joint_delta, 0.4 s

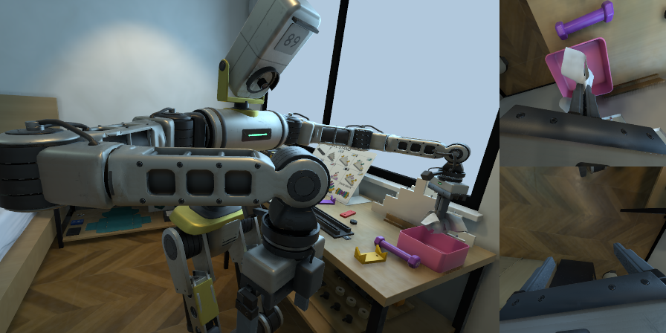R joints 88 61 -86 109 -90 92 -132, 420 -271 184, 0 0 -100, 0 100 0, 110. L joints 82 59 -80 60 -96 91 -141, 507 488 157, 0 0 -100, -63 77 0, 3. Torso joints 411. Base. Camera 568 -507 471, -66 70 -25, 71 70 8

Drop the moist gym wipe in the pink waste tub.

L457491495486501451495503 B500500500
